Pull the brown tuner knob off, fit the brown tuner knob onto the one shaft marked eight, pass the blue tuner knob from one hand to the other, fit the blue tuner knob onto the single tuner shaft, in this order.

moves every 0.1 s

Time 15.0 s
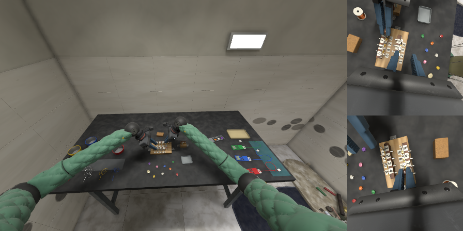C539 R486678393449586498495500600007e600658305 L472669374559581504505500400032e349636285

R501507499
hold
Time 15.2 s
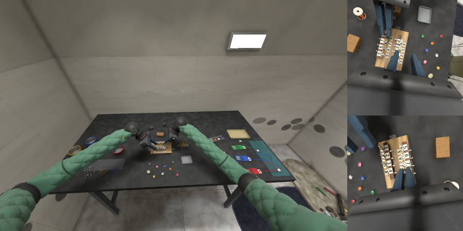C539 R486679392449586497495500600007e600659305 L472669374559581503505500400032e349636285

hold
R501500499
R501498499
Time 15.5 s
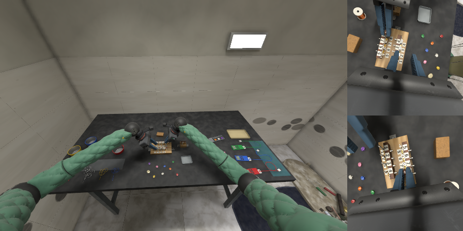C539 R486679392450586497495500600007e600658305 L472669374559581503505500400032e349636285

hold
R501497499
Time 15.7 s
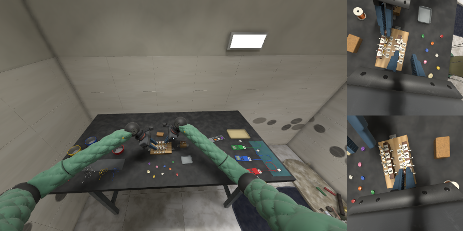C539 R486679392450586497495500600007e600658304 L472669374559581503505500400032e349635285

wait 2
R501500499
R501503499
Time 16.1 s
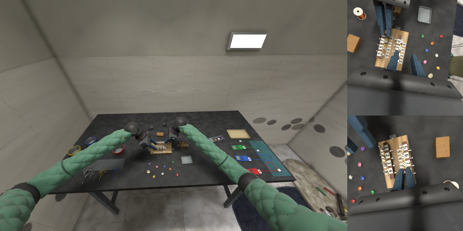C539 R486679392450586497495500600007e600658304 L472669374559581503505500400032e349635285

hold
hold
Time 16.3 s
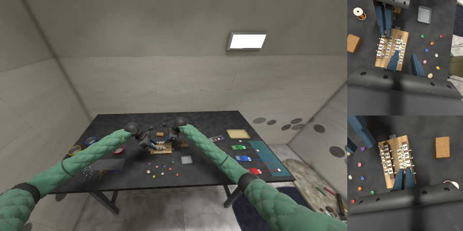C539 R486679392449586498495500600007e600659305 L472669374559581504505501400032e349636285

hold
R501502499
R501501499500500499517
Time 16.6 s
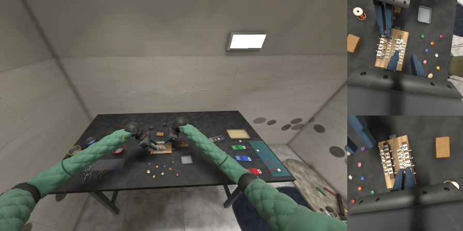C539 R486679392449586497495500600007e600658305 L472669374559581503505500400032e349636285

hold
hold
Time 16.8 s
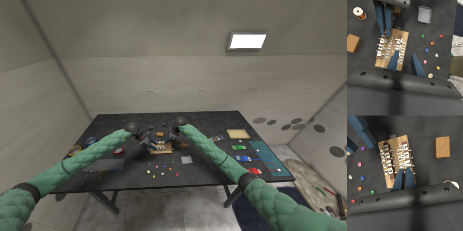C539 R486679392450586497495500600007e600658305 L472669374559581503505500400032e349636285

hold
hold
hold
